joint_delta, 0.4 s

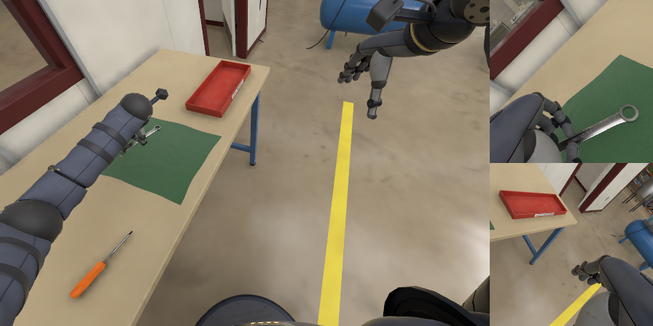R joints 70 64 -34 126 73 -103 48, 459 -291 332, 0 0 -100, 100 0 0, 96, tips 15 -12 123, 21 106 124, 4 106 125, -13 107 122, -28 104 102. L joints 55 23 -52 72 13 -94 81, 676 259 59, 2 3 -100, -62 -78 -4, 2, tips 17 -34 106, 19 -56 108, 6 -45 63, -10 -43 56, -22 -42 51. Torso joints 682. Base. Camera 125 -12 587, 61 -10 -79, -16 -99 0

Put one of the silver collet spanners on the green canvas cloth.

R500500500500501500500500 L501425495353456543567498t501496497i500505497m500500500r500501500l501501500 B500500500
